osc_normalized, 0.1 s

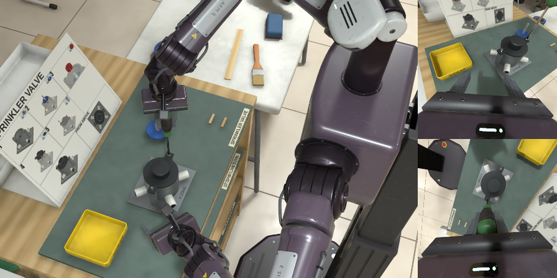R 493 -6 252, 0 0 -100, 88 48 0, 29. L 422 215 129, 63 -43 -64, -56 -83 0, 76. Base. Camera 91 801 1434, 19 -55 -81, -94 -35 1

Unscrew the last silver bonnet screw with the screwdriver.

[0.000, 0.003, 0.001, -0.004, -0.001, 0.160, 0.99, 0.000, 0.000, 0.000, 0.000, 0.000, 0.000, -0.38, 0.000, 0.000, 0.000]
